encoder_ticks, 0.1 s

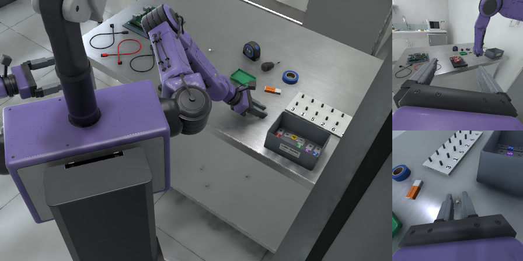R joints 105 -2 -35 110 -72 -25 1, 298 -606 818, -23 -79 -57, -96 28 0, 23. L joints 126 55 30 124 65 -42 32, 440 54 1043, 19 -98 -7, -97 -18 -15, 94. Torso joints 750. Camera -596 -8 1913, 61 -24 -76, -32 -95 4
3242,2030,1653,3301,1225,1766,2055,23,3478,2675,2391,3459,2790,1568,2413,94,750

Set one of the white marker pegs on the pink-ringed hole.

3239,2028,1652,3302,1223,1768,2060,0,3478,2675,2392,3459,2790,1569,2413,94,749
